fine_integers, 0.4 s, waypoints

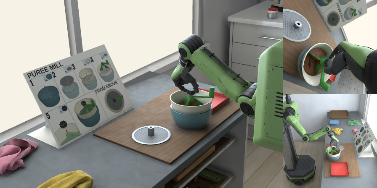R 586 -411 153, -24 -46 -86, 97 -6 -24, 24, tips 16 20 125, 15 74 125, 7 44 66, -10 42 58. Base. Camera -189 808 764, 59 -71 -40, -78 -62 -5
58601,-41121,15258,20319,20375,-7654,2388,1625,2013,12466,1491,7422,12507,676,4380,6554,-992,4162,5842,0,0,0

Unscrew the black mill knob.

58519,-41348,15345,28665,14705,-4920,2615,1565,1818,12463,1495,7556,12505,575,4385,7360,-991,4027,6539,-7,0,-5
